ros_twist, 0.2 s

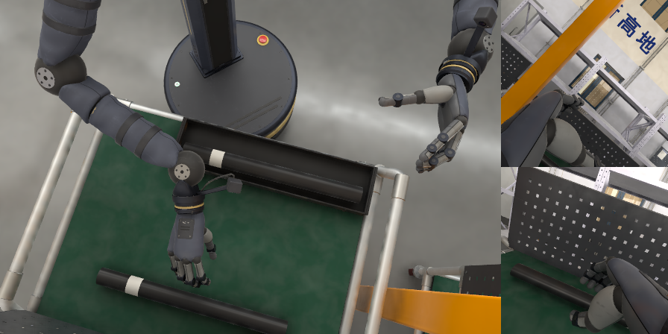R 638 -374 902, 56 -4 -83, 64 -62 46, 47, tips 15 16 125, 21 78 126, 4 78 126, -13 78 122, -28 80 110. L 623 18 1209, -13 -99 2, -95 12 -27, 96, tips 15 12 123, 21 -106 124, 4 -106 125, -13 -107 122, -28 -104 102. Camera 699 -303 1865, -21 12 -97, 49 87 0

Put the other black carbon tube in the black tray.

right_twist: {linear: {x: 0.076, y: -0.139, z: -0.027}, angular: {x: -0.03, y: -0.04, z: -0.03}}
right_gripper: {position: 0.047}
right_thumb: {thumb_x: 0.000, thumb_y: 0.000, thumb_z: 0.000}
right_index: {index_x: 0.000, index_y: 0.000, index_z: 0.000}
right_middle: {middle_x: 0.000, middle_y: 0.000, middle_z: 0.000}
right_ring: {ring_x: 0.000, ring_y: 0.000, ring_z: 0.000}
right_little: {little_x: 0.000, little_y: 0.000, little_z: 0.000}
left_twist: {linear: {x: 0.000, y: 0.000, z: 0.000}, angular: {x: 0.00, y: 0.00, z: 0.00}}
left_gripper: {position: 0.096}
left_thumb: {thumb_x: 0.000, thumb_y: 0.000, thumb_z: 0.000}
left_index: {index_x: 0.000, index_y: 0.000, index_z: 0.000}
left_middle: {middle_x: 0.000, middle_y: 0.000, middle_z: 0.000}
left_ring: {ring_x: 0.000, ring_y: 0.000, ring_z: 0.000}
left_little: {little_x: 0.000, little_y: 0.000, little_z: 0.000}
